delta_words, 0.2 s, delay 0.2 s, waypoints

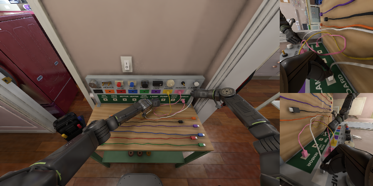R 398 500 493, 0 64 77, -100 0 0, 0, tips 15 32 105, 14 46 106, 5 36 59, -8 34 53, -18 33 47. L 120 597 492, 1 64 77, -100 0 2, 0, tips 16 -32 105, 14 -46 106, 5 -36 58, -8 -34 53, -17 -33 48. Base. Head 0 45. Camera 1463, 0 70 71, 100 0 0

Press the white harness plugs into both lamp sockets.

R right 1 down 3 away 11 tipaway 0t502531483i506467480m501500495r500500497l500501497 L left 2 down 3 away 15 ccw 1t501468482i506532480m500500496r500500497l500500497 B501500500 E501501
